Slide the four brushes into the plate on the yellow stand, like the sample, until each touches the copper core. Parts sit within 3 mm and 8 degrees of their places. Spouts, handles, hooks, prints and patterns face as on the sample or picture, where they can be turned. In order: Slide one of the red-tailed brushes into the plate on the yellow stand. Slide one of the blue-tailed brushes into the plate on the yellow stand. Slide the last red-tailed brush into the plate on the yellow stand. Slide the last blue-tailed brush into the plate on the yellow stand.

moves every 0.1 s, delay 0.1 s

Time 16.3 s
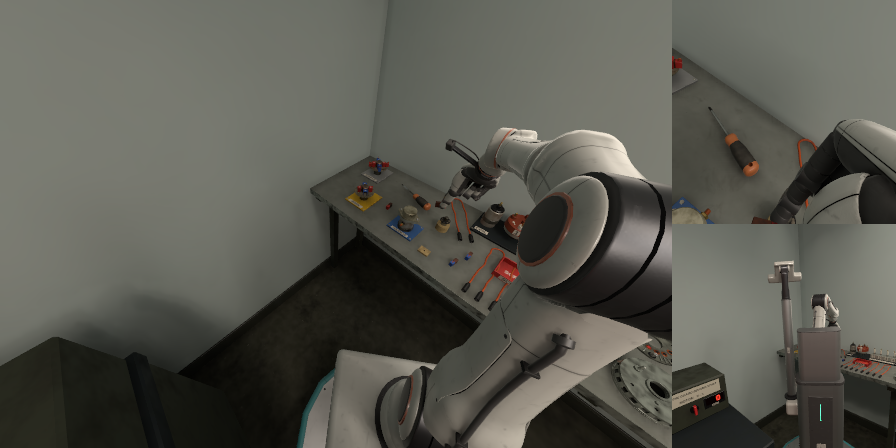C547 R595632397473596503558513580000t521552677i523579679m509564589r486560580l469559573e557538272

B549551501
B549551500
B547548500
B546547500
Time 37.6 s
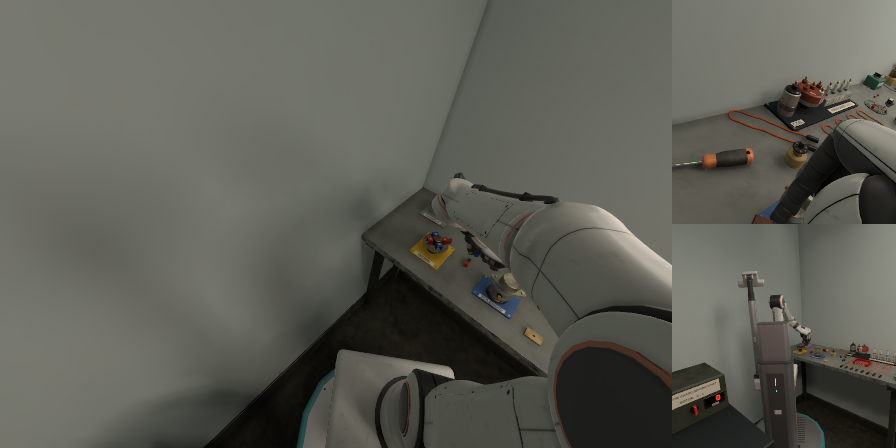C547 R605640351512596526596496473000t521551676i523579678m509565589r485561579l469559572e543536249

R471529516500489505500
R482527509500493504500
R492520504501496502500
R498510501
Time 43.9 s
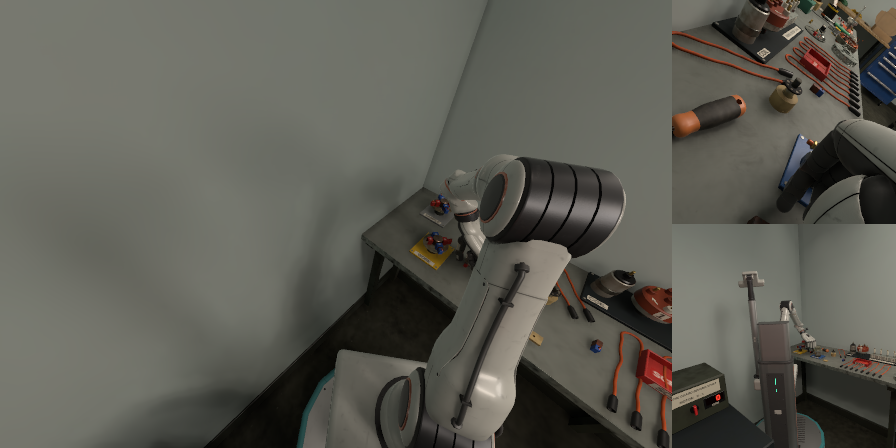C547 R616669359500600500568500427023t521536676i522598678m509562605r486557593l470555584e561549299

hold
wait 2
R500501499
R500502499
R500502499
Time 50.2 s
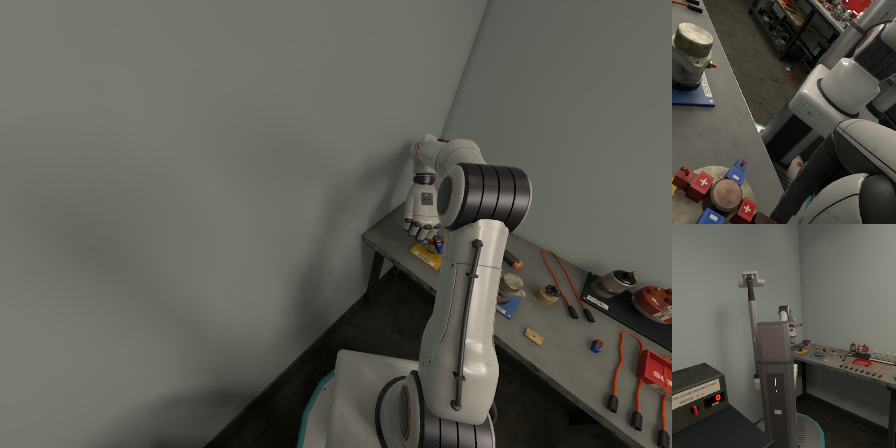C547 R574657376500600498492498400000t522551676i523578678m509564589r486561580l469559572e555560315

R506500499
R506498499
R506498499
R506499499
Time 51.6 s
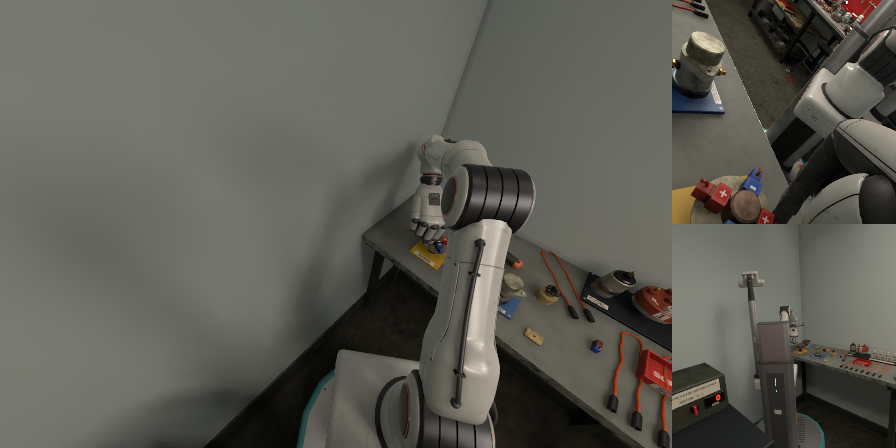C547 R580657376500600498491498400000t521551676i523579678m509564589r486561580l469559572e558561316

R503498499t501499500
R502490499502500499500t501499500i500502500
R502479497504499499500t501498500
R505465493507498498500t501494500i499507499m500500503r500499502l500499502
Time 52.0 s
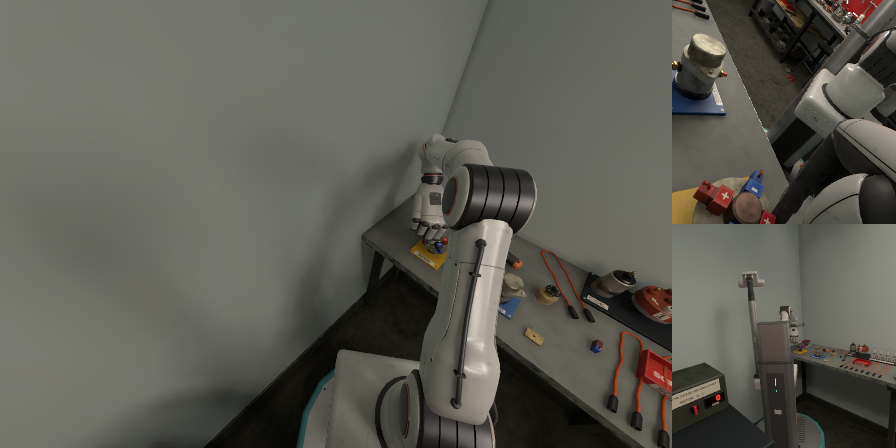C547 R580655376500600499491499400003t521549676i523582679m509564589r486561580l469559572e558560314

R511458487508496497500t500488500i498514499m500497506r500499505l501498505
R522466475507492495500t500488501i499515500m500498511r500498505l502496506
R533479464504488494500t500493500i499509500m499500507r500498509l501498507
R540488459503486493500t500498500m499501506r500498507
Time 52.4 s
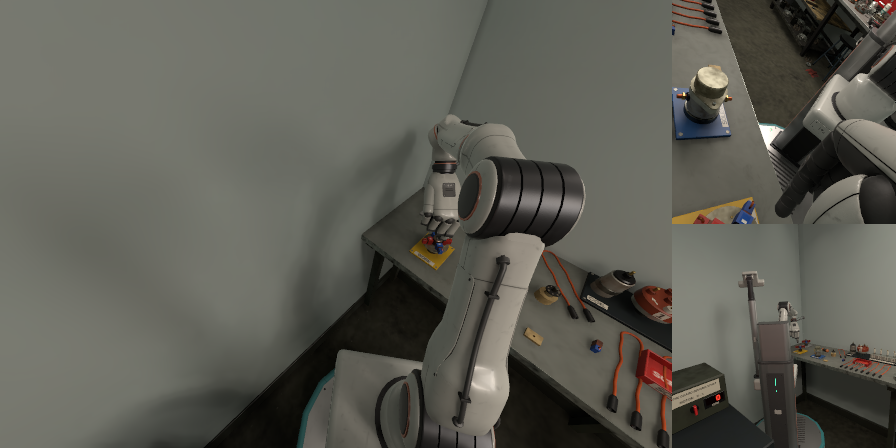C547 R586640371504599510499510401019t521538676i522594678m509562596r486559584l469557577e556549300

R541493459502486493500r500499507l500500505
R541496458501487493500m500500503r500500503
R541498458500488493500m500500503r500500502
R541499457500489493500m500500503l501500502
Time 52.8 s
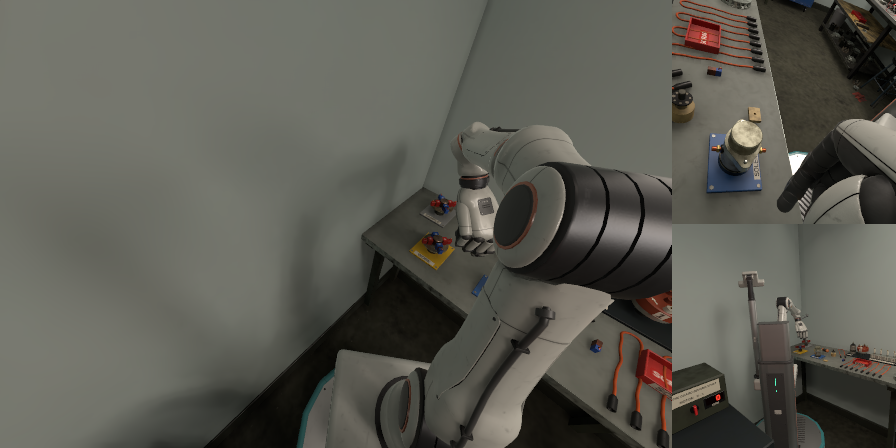C547 R604637354511598517521515403023t521536676i521598678m509562602r486557593l469556583e554540281

R542500457500489493500m500500503
R542500458500490493500
R541501458499491493500
R541503458499492493500
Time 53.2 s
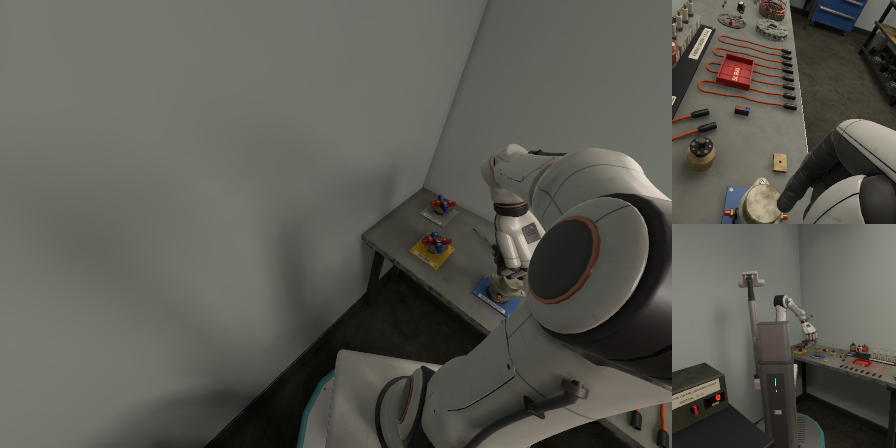C547 R623637337517596522538514409023t521536676i521598678m509562605r486557593l470555585e550536265

R541504459499493494500
R542505458498494494500
R542507458497495494500
R541510459497495495500
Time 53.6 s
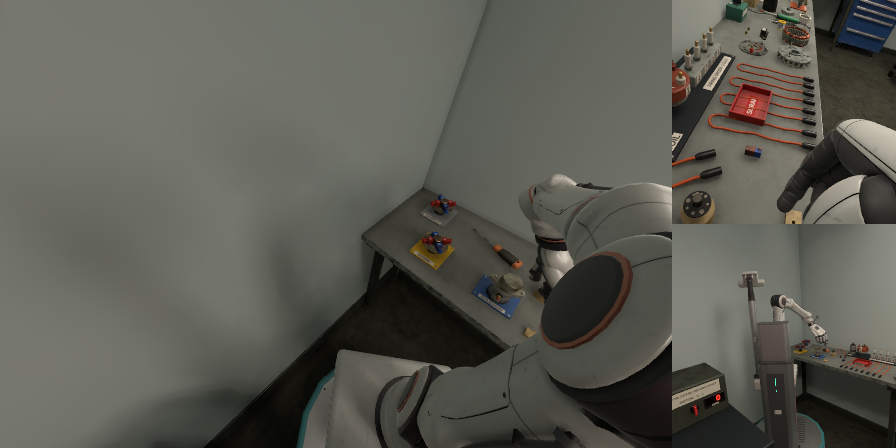C547 R642638319522595524550511414023t521536676i521598678m509562605r486557593l470555585e546535257

R541513460496495496500
R540516461496495497500
R540521462495496499500
R534524468495497500500
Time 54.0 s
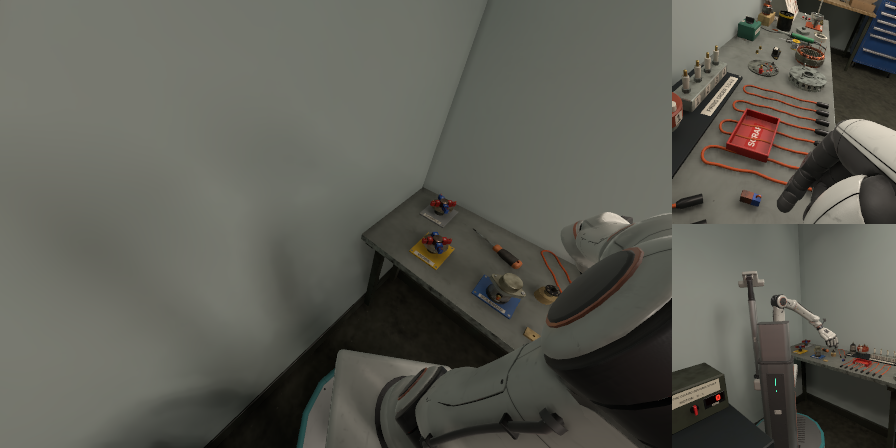C547 R660644302524595523558505419023t521536676i521598678m509562605r486557593l470555585e548535257

R527527476496497501500
R516524485497499502500
R507518493497500501500
R502510498498500500500
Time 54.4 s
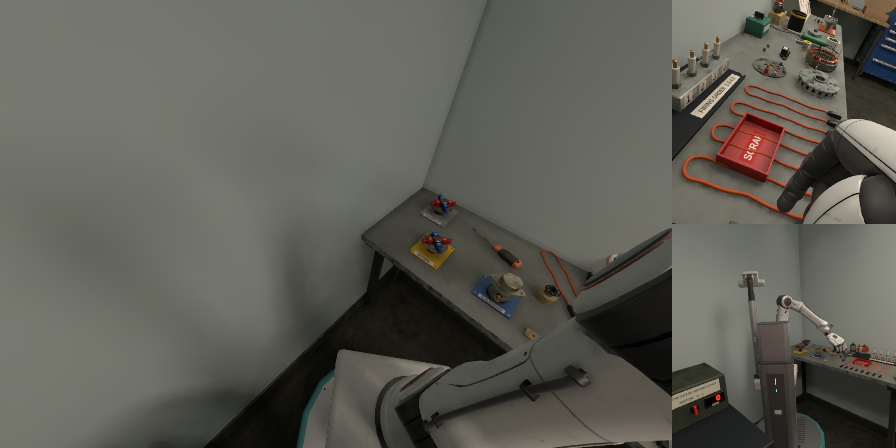C547 R671654291519596519562503421023t521536676i521598678m509562605r486557593l470555585e558537262

hold
hold
hold
hold
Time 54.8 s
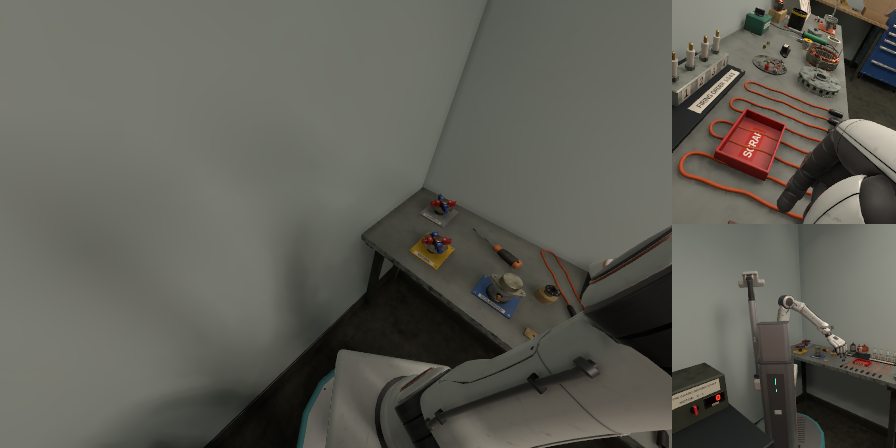C547 R672657290519597518562502421023t521536676i521598678m509562605r486557593l470555585e560537263

hold
R499500501
hold
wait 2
R503503502
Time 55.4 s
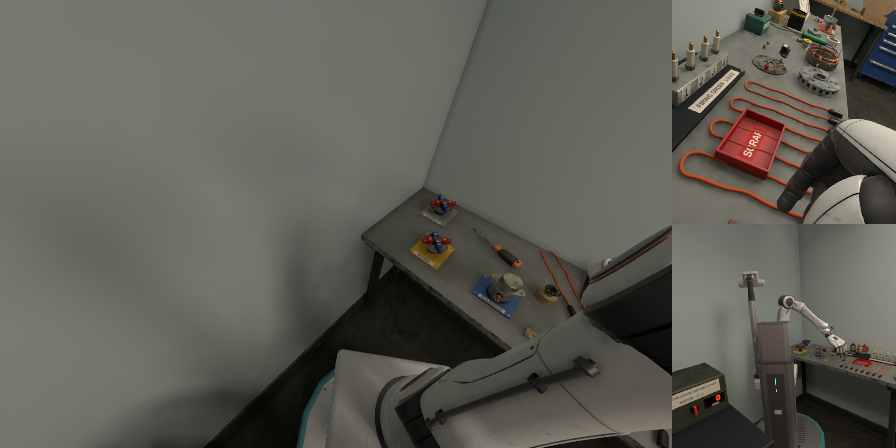C547 R672657290519597517561502421023t521536676i521598678m509562605r486557593l470555585e560537263

R508507503
R510513504
R510518505
R508518505
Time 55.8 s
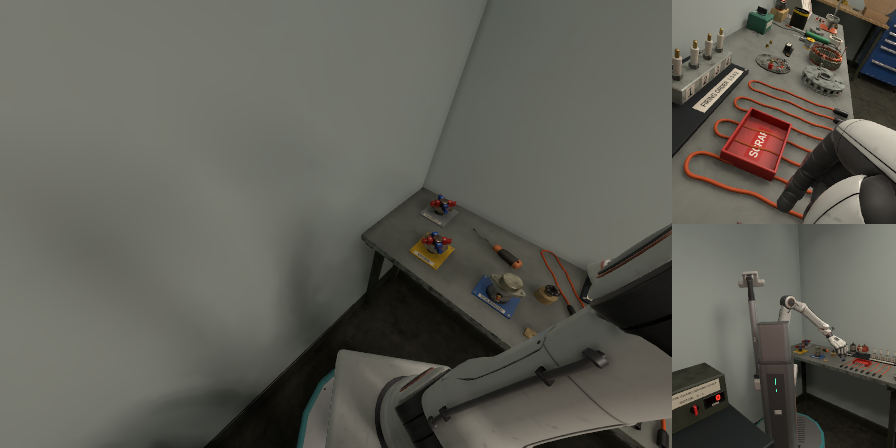C547 R675661292519597517562502421023t521536676i521598678m509562605r486557593l470555585e564538265

R505515503
R502510501
R500506501
R499503501
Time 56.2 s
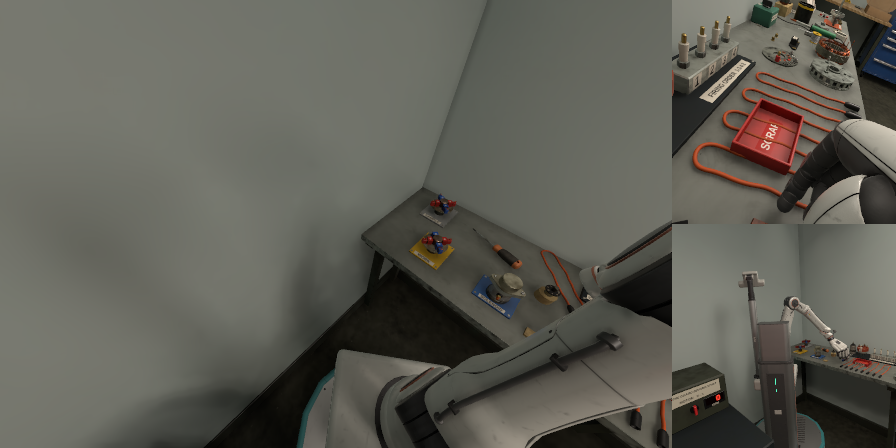C547 R677668293519597517561502421023t521536676i521598678m509562605r486557593l470555585e570540269

R499501500
hold
hold
R499501499t500504500i500496500
R499502499
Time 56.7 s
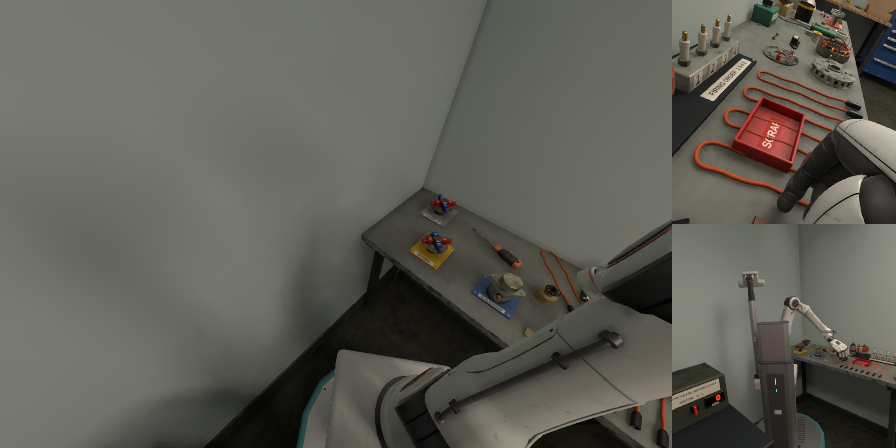C547 R678668293519597517561502421023t521536676i521598678m509562605r486557593l470555585e571541269

Rt500504500i500496500
Rt500503500i500496500
Rt500503500i500496500
Rt500503500i500496500
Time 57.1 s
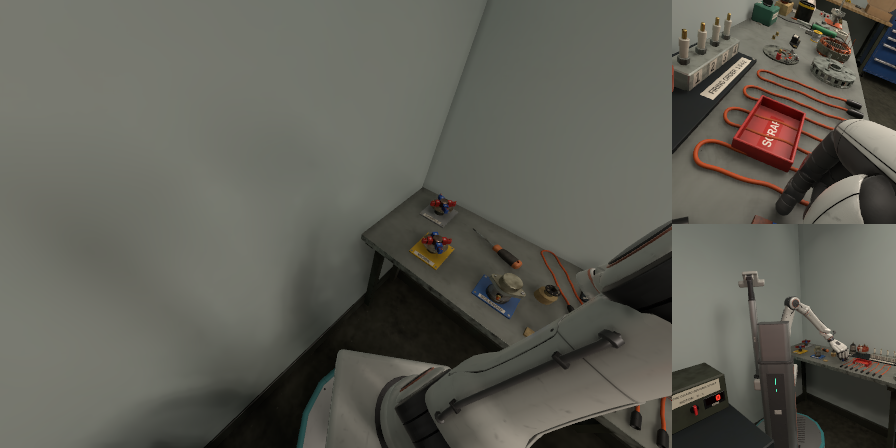C547 R677669293519597517561502421016t521541676i522594678m509562605r486557593l470555585e571541269

Rt500503500i500495500
Rt500503500i500495500
Rt500503500i500495500
Rt499503500i500495500
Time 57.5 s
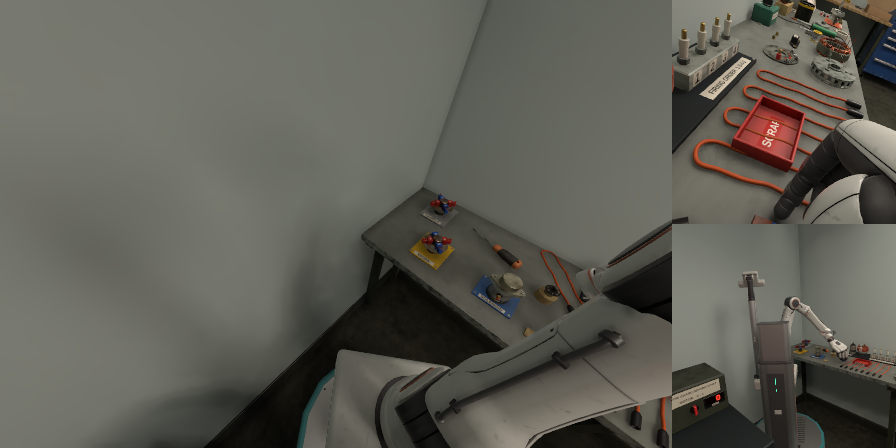C547 R677669293519597517561502421009t522544676i522588678m509562605r486557593l470555585e571541269

Rt499503500i500495500
Rt500504500i501495500
Rt500504500i500495500
Rt500504500i500495500
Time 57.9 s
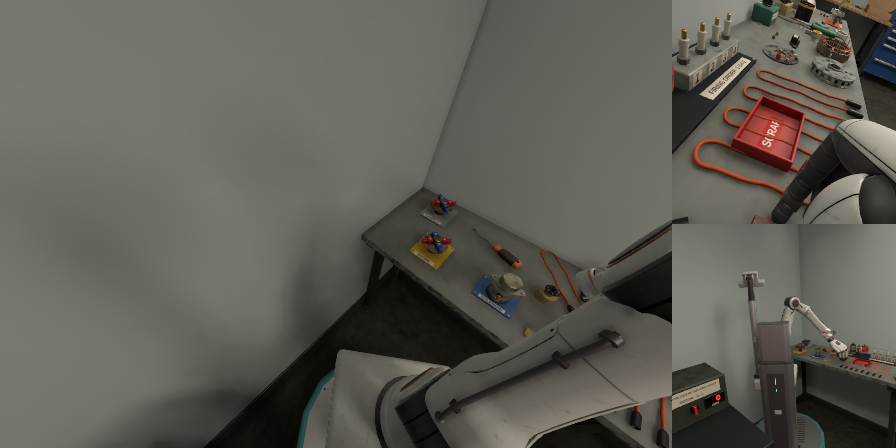C547 R677669293519597517561502421003t521548676i523582678m509562605r486557593l470555585e571541269

Rt500501500i500498500
Rt501507498i502492497m500500498r500500498l500500498
Rt502514495i503485494m500499495r500500496l501500496
Rt502518494i503482493r500500496
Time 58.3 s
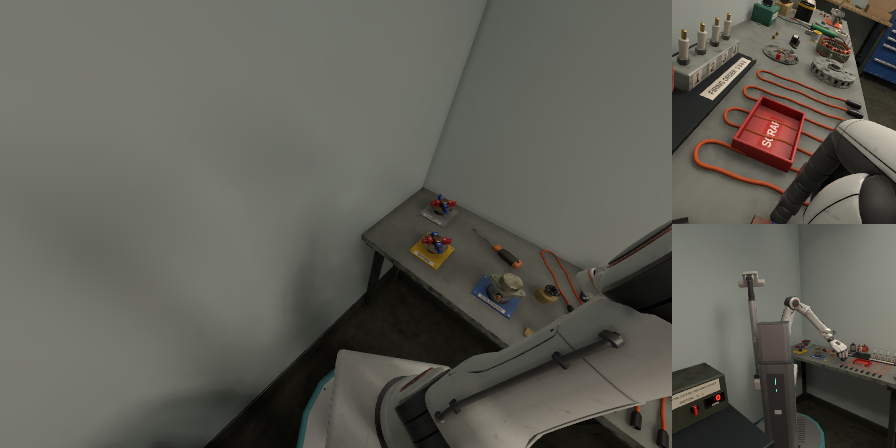C547 R677669293519597517561502421000t521550677i523579679m509562605r486557593l470556584e571541269

Rm500500495r500500496l501501496
R499493500t502518494i503482493m500500495r500500496l501501496
R499484501499499500500r500500496
R496471507498493499500m500500496r499501496l500501497
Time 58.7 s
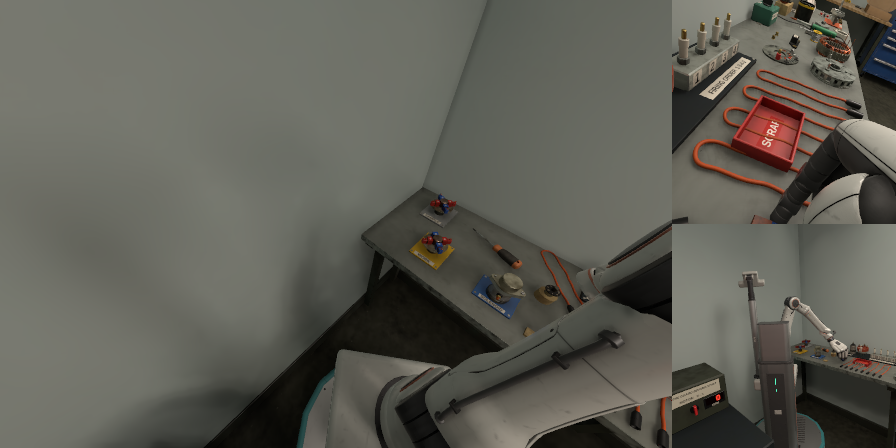C547 R677668293519597517561502421000t521551676i523578678m509562598r486557588l470556579e571540269

R493460514496487499500m500500496r499501496l500501497
R489459520494481498500
R488465525493476498500m500500496r500501497l500501497
R486473529492473498500
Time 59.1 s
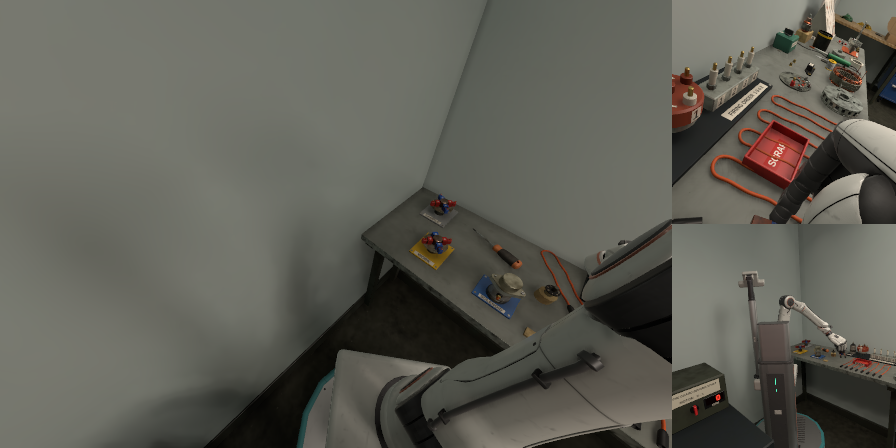C547 R675653298519597515574496433000t521551676i524578678m509562593r486558583l470558575e560537264

R485479529492473498500m500501497r500502498l500501498
R484483530493472499500
R484485530493472499500m500502498r499502499l500501499
R484488529494472500500
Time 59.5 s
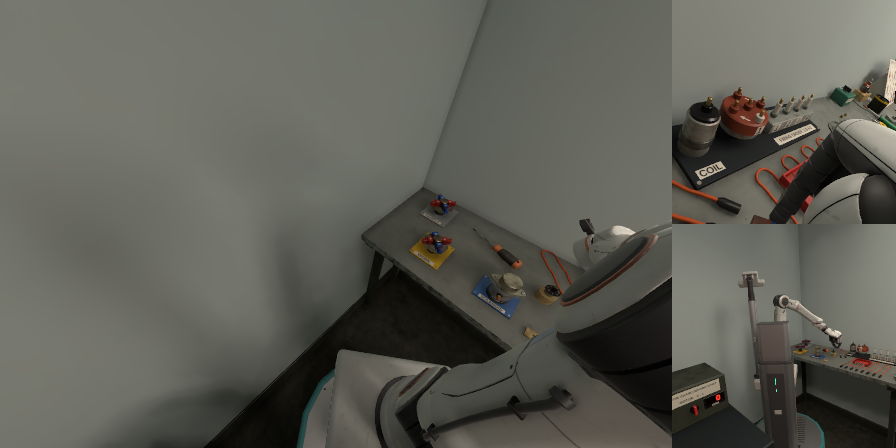C547 R668643311516598510595487470000t521551676i524578678m509563590r486559580l469559573e550536259

R484491529494473500500
R485492528495475500500
R484494526495476501500
R485495524496477501500
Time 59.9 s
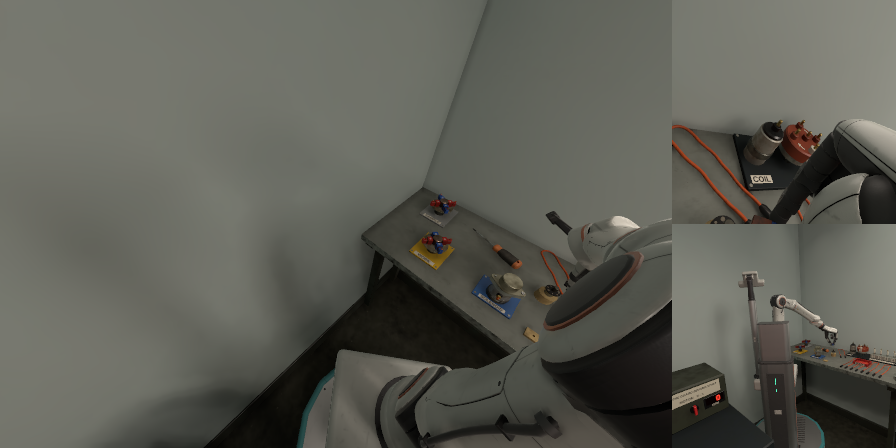C547 R661639323514599505598485511000t521551676i524578678m509564589r485560580l469560572e546535256

R486496522496479501500
R487497521497481501500
R488498520497482502500
R488499519497482502500
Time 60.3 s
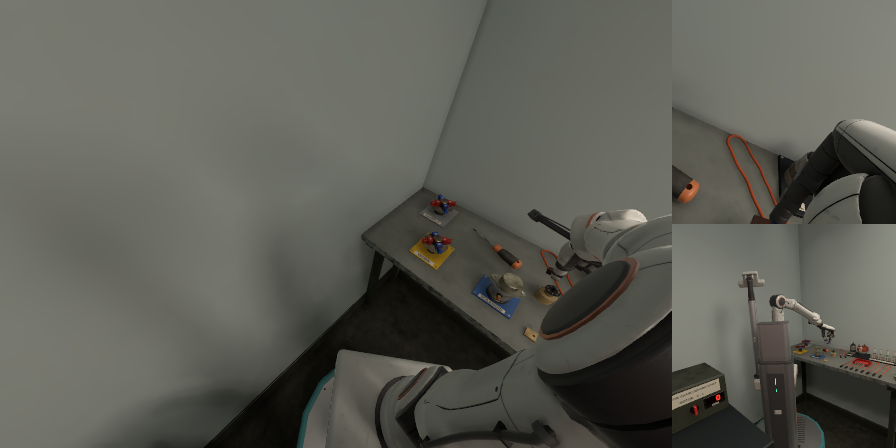C547 R655637332513599501591487540000t521551676i524578678m509564589r485560580l469560572e545535255

R487499518497483502500
R486499518497483502500
R486500519498482502500
R486500520498481502500
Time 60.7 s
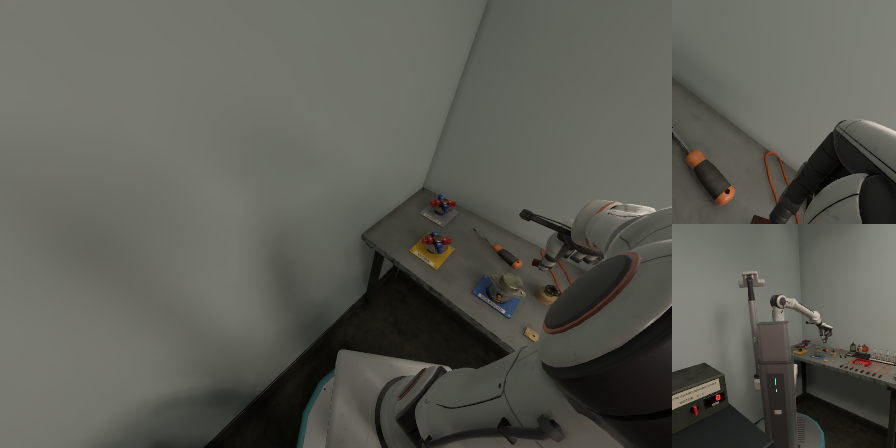C547 R649637341511599498575493565000t521551676i524578678m509564589r485560580l469560572e546535257

R484500520497480503500
R482500522496479503500
R481500523496478504500
R480500524496476505500
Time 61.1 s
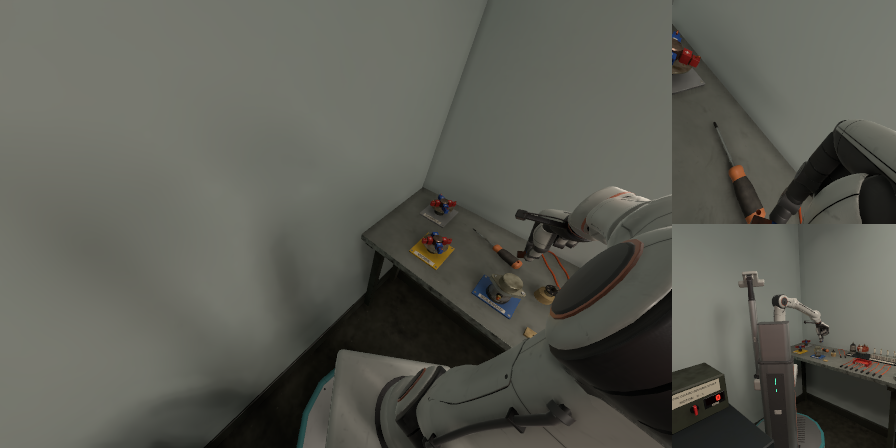C547 R642637350510599495552499585000t521551676i524578678m509564589r485560580l469560572e549536259

R479500524496475505500
R477500525496474505500
R476500525496473505500
R476501525496473506500
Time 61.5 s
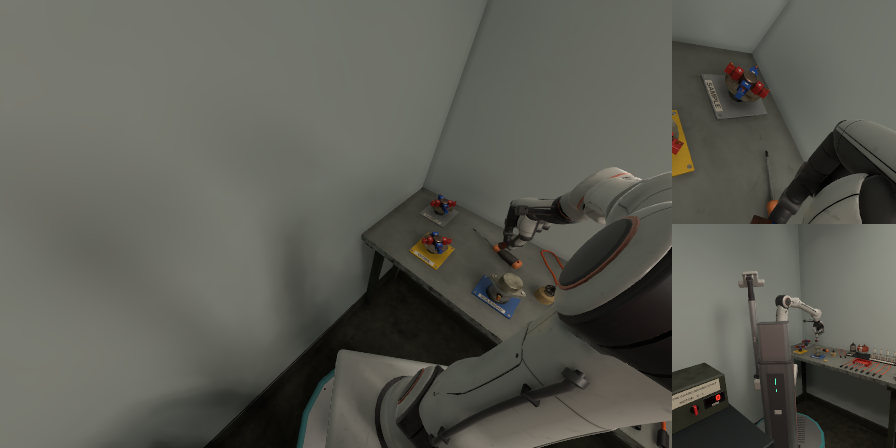C547 R632637360508599491517508598000t521551676i524578678m509564589r485560580l469560572e556537266

R475502525496473507500
R475503524496472507500
R475503523496472507500t503518494r500501499
R475504522496473508500
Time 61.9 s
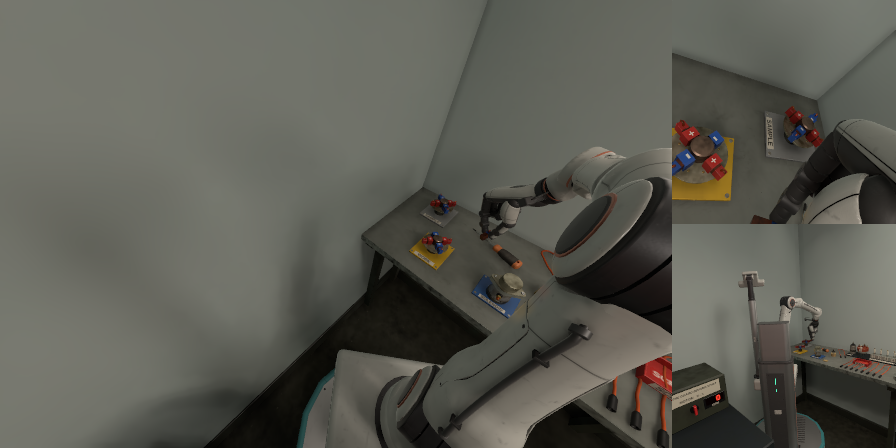C547 R621637371506599487474515595000t521551676i524578678m509564589r485560580l469560572e564540276

R474504522496473508500
R474506521496473508500
R474507520495473508500
R475508520495473509500
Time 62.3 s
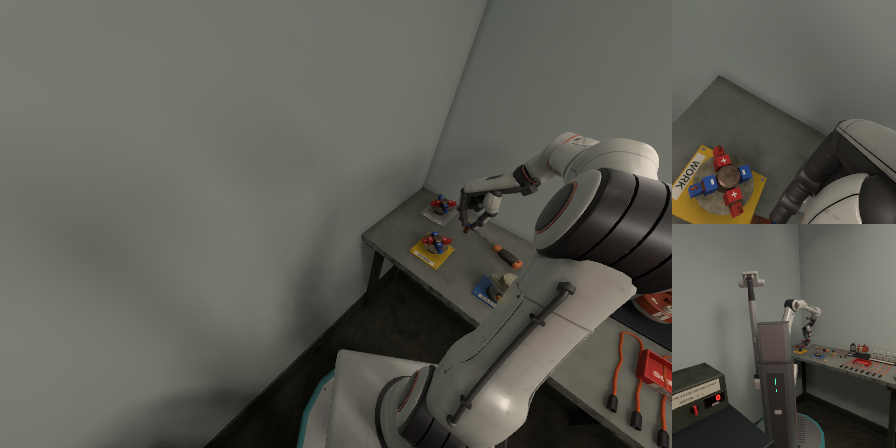C547 R610639380504598483436516575000t522551676i524578678m509564589r486561579l469560572e572547290

R475509520496473509500
R476512519496474509500
R476514518496475509500
R478518516496477508500
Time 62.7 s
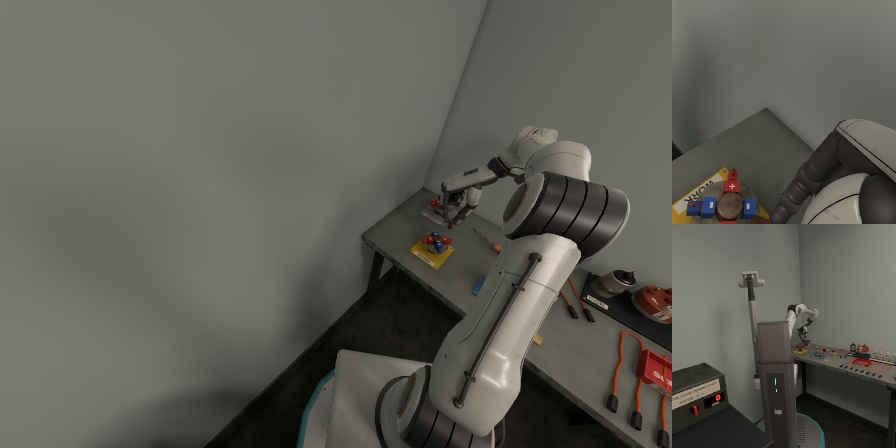C547 R599643389501598478409510541000t522551676i524578678m509564589r486561579l469560572e577560307

R481522514497479507500
R486522509497486506500
R493518504498493503500
R498511501
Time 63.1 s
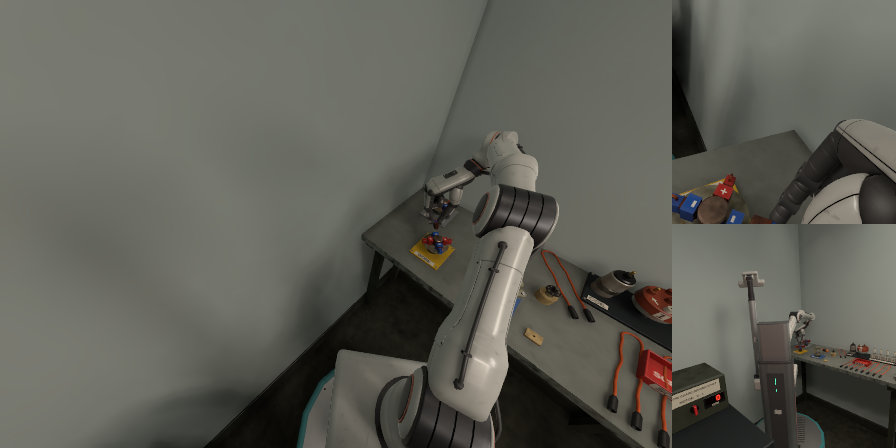C547 R591652394499597474401502511000t522551676i524578678m509564589r486561579l469560572e579576321

R499504499500500501500
hold
hold
hold
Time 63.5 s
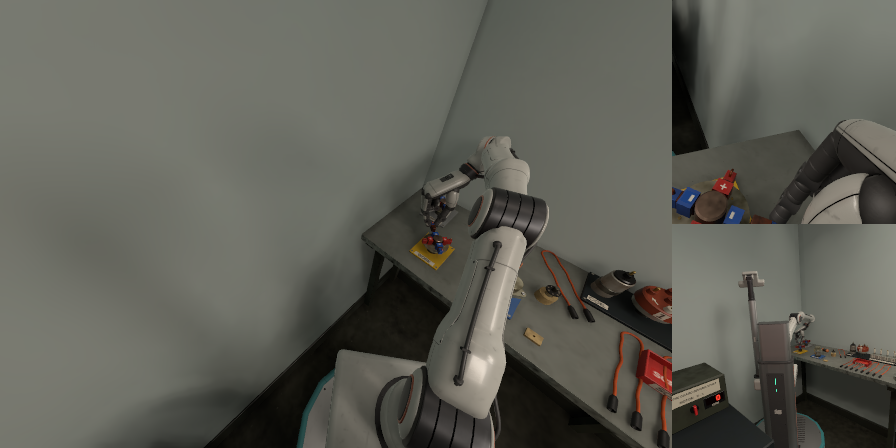C547 R590655395498596473400501509000t522551676i524578678m509564589r486561579l469560572e579578322

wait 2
R500498498
hold
R500499499
hold
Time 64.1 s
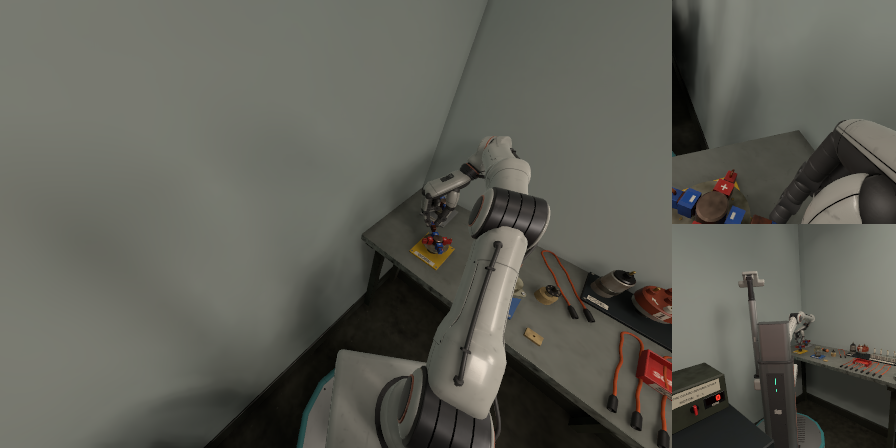C547 R590654395498596474400501510000t522551676i524578678m509564589r486561579l469560572e579578322

hold
hold
R500501498
R500504497
R500504496500501500500
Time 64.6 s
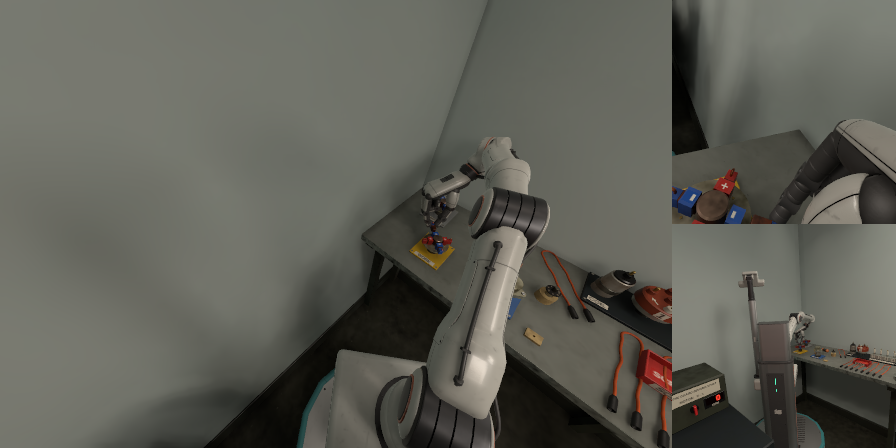C547 R590655394498596474400501509000t522551676i524578678m509564589r486561579l469560572e579578322

R500503496501502501500
R500502495
R500501494t504517494
R500500494
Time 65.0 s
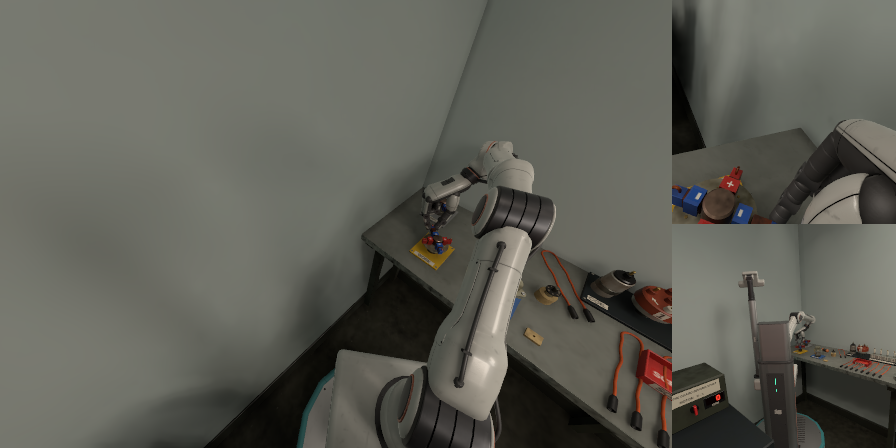C547 R590657393497597474401500511000t522551676i524578678m509564589r486561579l469560572e579576321

R500500493
R499499493
R499500493
R499500494
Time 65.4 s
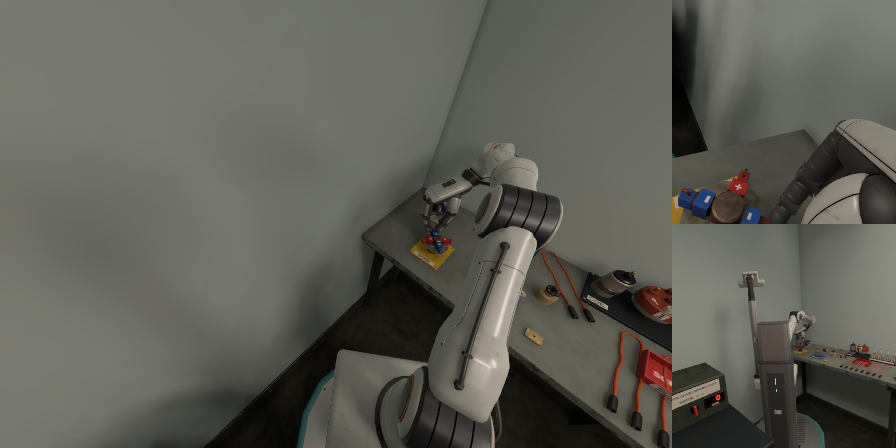C547 R590657390497597475401500511000t523551676i524578678m509564589r486561579l469560572e579574319

R499500494
R500500493
R500500493
hold
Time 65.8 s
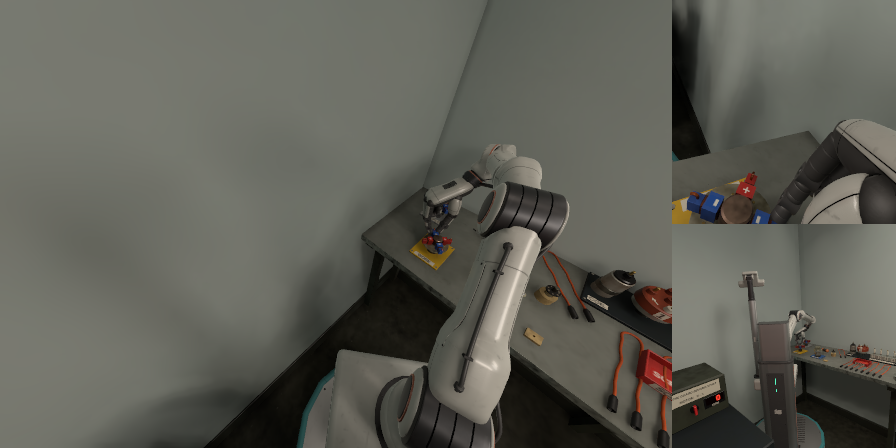C547 R590657388497597474401500511000t523551676i524578678m509564589r486561579l469560572e579572318

R500499499
R500500500
hold
hold
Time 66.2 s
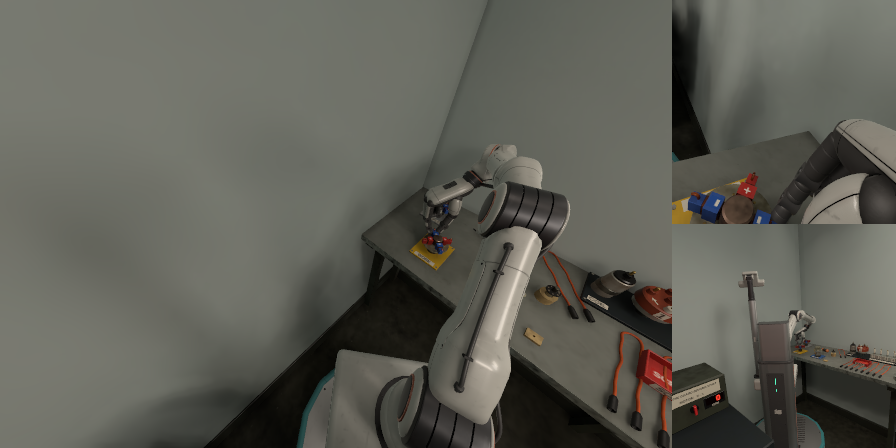C547 R590657388497597474401500511000t523551676i524578678m509564589r486561579l469560572e579571317

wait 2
R499500498t502513496i502487495
R499500497t500505499i500496499
Rt500499500i500501500
R500499496t501499500i500501500
R500493496501500500500t501498500i500502500
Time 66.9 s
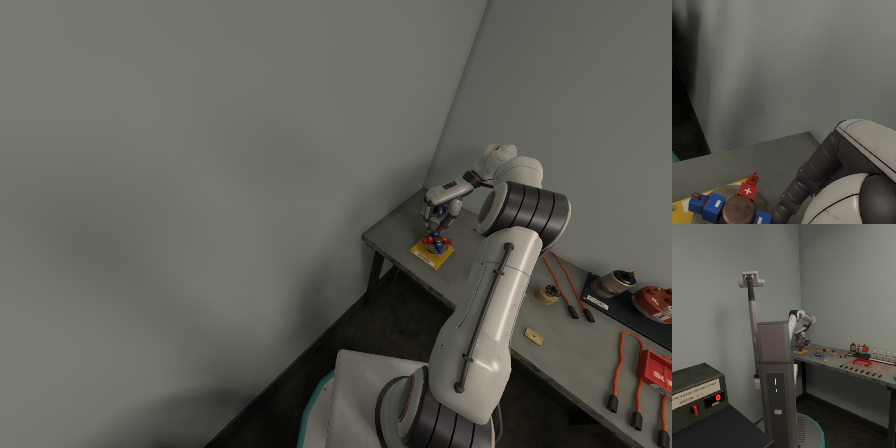C547 R590657388497597474401500511001t522550676i523579678m509564589r486561579l469560572e579571317

R499483497503500499500t501498500i500502500
R500469496506500497500t501495500i499507500m500499502r500499502l500499502
R502460494509500497500t500489500i498514499m500500503l500500504
R505460489513499496500t499488500i498514500m500498510r500497508l500498505
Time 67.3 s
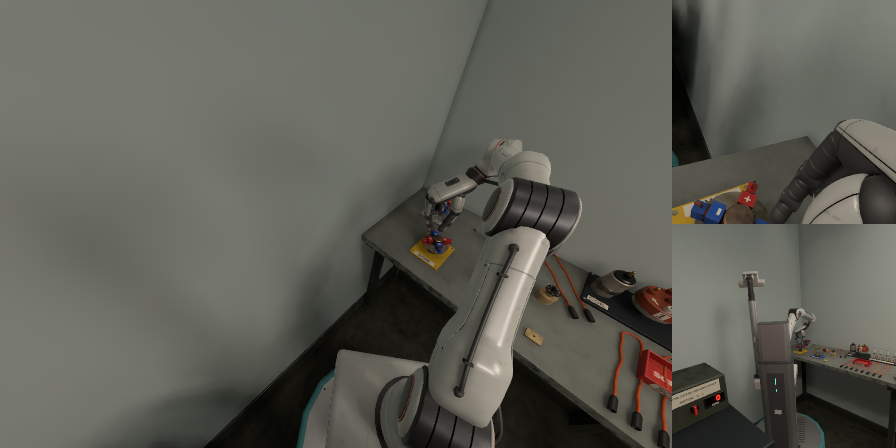C547 R590650387499598479401501511006t522546676i523583678m509564589r486561580l468559573e577565313

R507469484517499496500t500493500m500499506r500498506l502497508
R509483482517499497500t500498500m500499509l501498505
R510494482516500497500m500500508r500500503
R507502487511500498500r500500503l500500502
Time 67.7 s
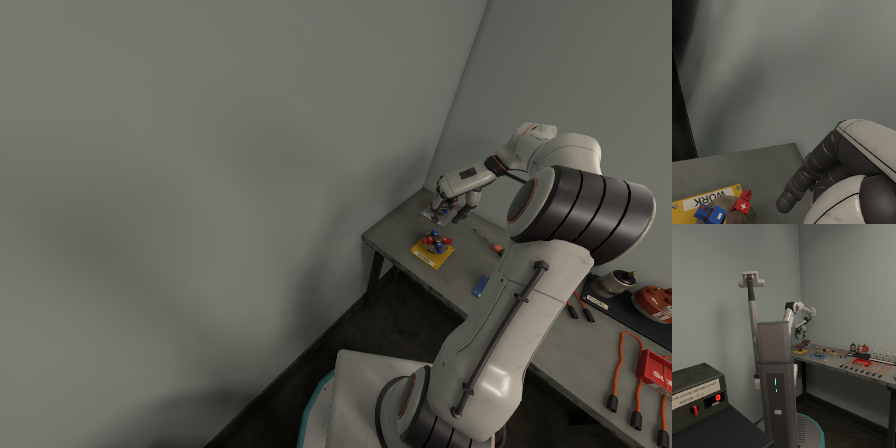C547 R594637383505600502401504511023t522536676i522597678m509562598r486558587l469556581e571551297

R504503491506500499500r500500503l501500502
R502502496503500499500m499500502r500500503l501500502
R501500498r500500503l501500502
Rl500499501
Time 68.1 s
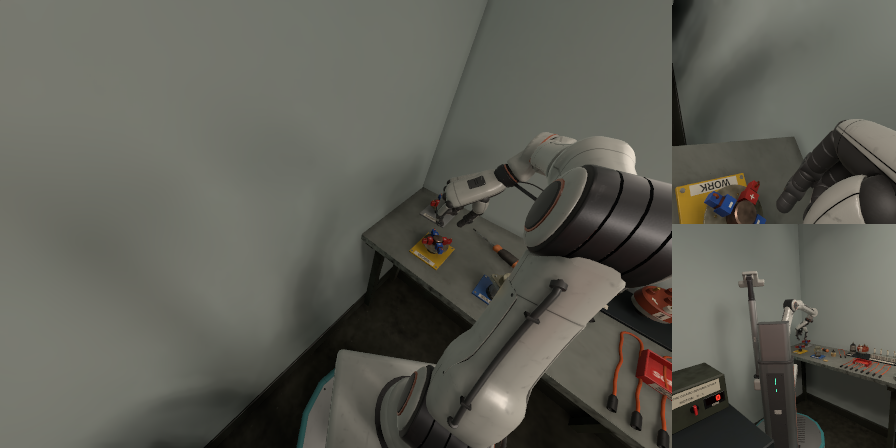C547 R596638379507599515401505512022t522536676i522597678m509562605r486558591l469556583e569546289

Rr500499502l500499501
hold
Rr500500501
Rl501500500
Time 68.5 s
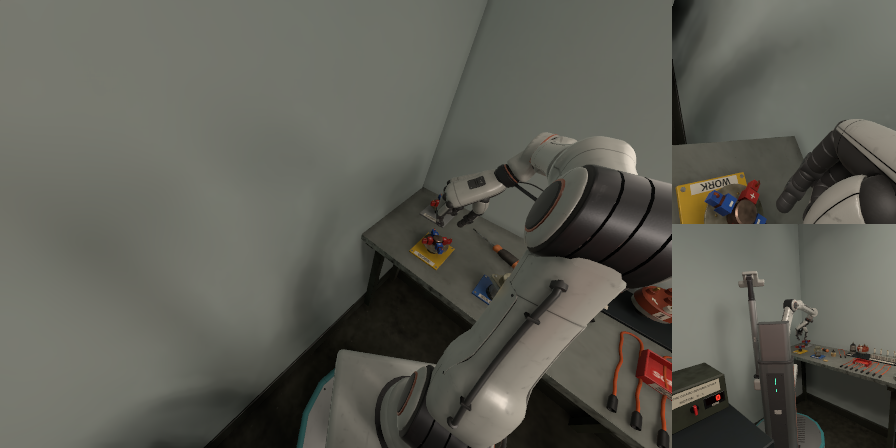C547 R596638379507599514401505512022t522536676i522597678m508562605r486557594l469555584e569546289

hold
hold
hold
hold
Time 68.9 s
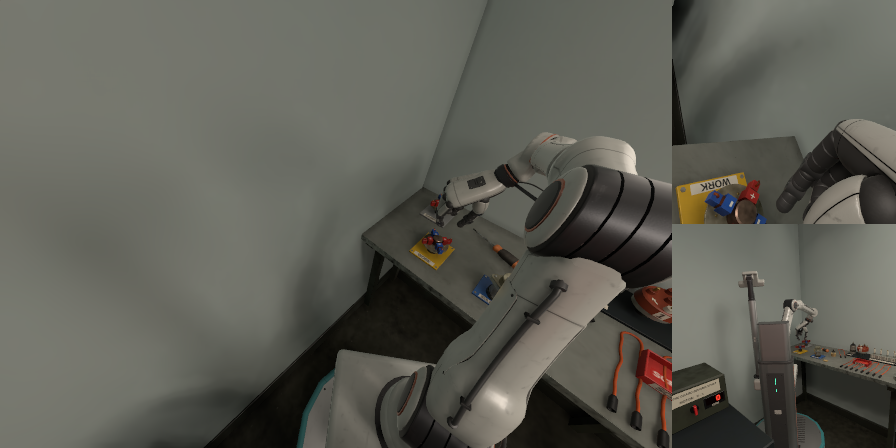C547 R596638379507599514401505512022t522536676i522597678m508562605r486557594l470556585e569546289

hold
hold
hold
hold
hold
hold
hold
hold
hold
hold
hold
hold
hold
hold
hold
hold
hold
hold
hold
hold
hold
Ri501500500
hold
hold
Ri499500500
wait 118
done
